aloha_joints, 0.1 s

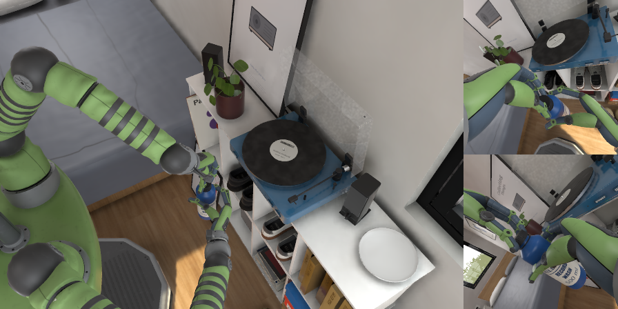R joints -114 -67 -133 118 -123 -29 103, 527 -133 98, -16 98 -9, 99 16 -1, 63, tips 14 3 147, 22 80 145, 5 82 145. L joints -56 51 -13 93 -45 56 106, 537 -144 169, -9 -1 -100, -85 -53 8, 33, tips 15 -18 147, 24 -67 144, 6 -66 144. Torso joints 478. Camera 317 -763 1158, 28 54 -79, 87 -49 -3
[-0.984, 0.887, -0.225, 1.628, -0.784, 0.978, 1.848, 0.28, 0.015, -0.018, 0.147, 0.024, -0.067, 0.144, 0.006, -0.066, 0.144, -1.985, -1.165, -2.314, 2.067, -2.143, -0.513, 1.804, 0.53, 0.014, 0.003, 0.147, 0.022, 0.080, 0.145, 0.005, 0.082, 0.145, 0.478]

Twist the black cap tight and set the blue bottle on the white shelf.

[-0.916, 0.799, -0.169, 1.758, -0.941, 0.724, 1.591, 0.16, 0.020, -0.056, 0.144, 0.020, -0.042, 0.134, 0.006, -0.051, 0.138, -1.983, -1.164, -2.309, 2.070, -2.142, -0.513, 1.799, 0.41, 0.017, 0.027, 0.149, 0.021, 0.058, 0.140, 0.006, 0.070, 0.142, 0.478]
